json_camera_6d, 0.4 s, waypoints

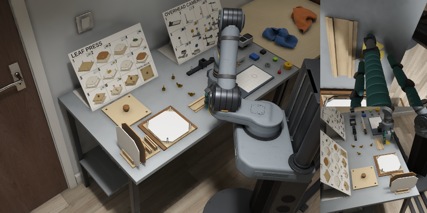R 269 -4 1743, 0 71 70, 100 -3 4, 66. Base. Camera 2057, 1 -71 -71
{"arm": {"position": [0.269, -0.004, 1.743], "rotation": [-0.047, -0.699, 0.713, 0.999, -0.031, 0.036], "gripper": 0.066}, "base": [0.000, 0.000, 0.000]}

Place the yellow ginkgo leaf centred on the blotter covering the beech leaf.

{"arm": {"position": [0.268, -0.001, 1.747], "rotation": [-0.047, -0.698, 0.715, 0.999, -0.030, 0.036], "gripper": 0.069}, "base": [0.000, 0.000, 0.000]}
